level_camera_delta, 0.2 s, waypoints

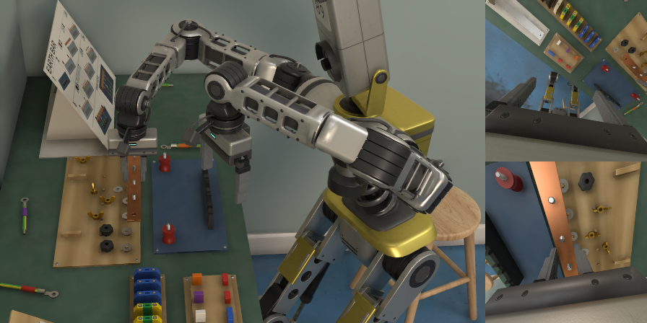R -213 1067 1416, -1 100 -1, -99 -1 -12, 30. L -1 841 1114, 0 100 0, -54 0 84, 110. Base. Camera 1152, 2 58 81, 100 -4 0

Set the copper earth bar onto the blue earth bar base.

R575510510501501499471 L500499500500500500500 B500500500
